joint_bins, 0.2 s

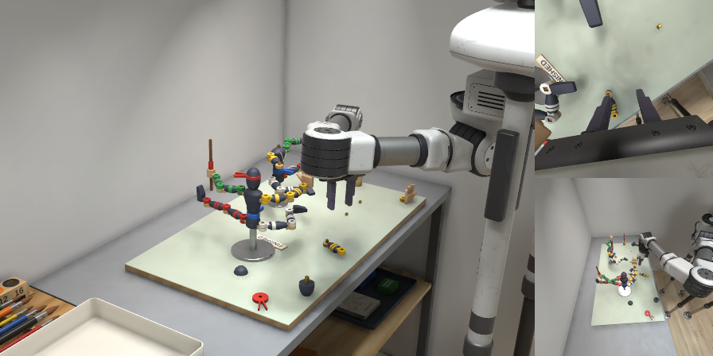R joints -68 96 94 137 90 82 -47, 578 -3 121, 3 -1 -100, -36 -93 0, 43. Torso joints 674. Base. Camera -317 1373 866, 59 -71 -38, -77 -64 1

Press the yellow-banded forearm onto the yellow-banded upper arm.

109 124 141 138 141 123 133 100 127 128 128 128
